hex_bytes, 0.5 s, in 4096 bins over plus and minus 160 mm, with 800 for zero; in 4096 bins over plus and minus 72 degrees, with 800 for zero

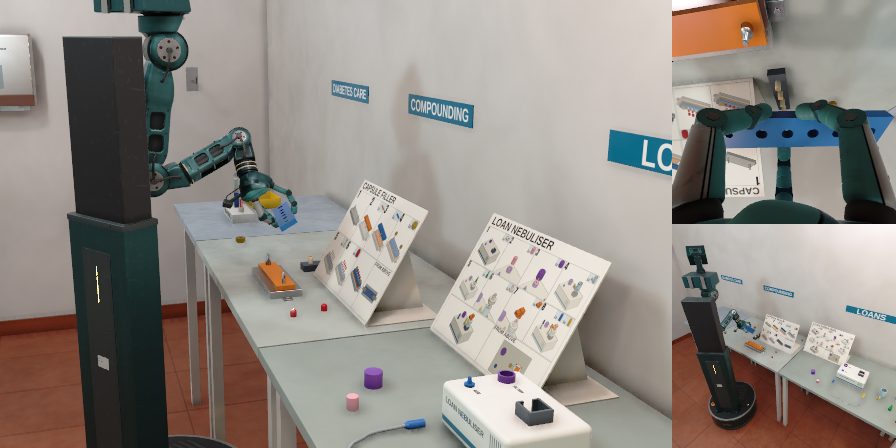R -161 505 2156, 53 83 13, 24 -30 92, 48, tips 0 -25 149, 21 12 149, -42 24 153. Base. Camera 655, 0 23 97, 100 0 0

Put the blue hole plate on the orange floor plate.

7444AD8B595E985743C6D800800800800800800800800800800800800
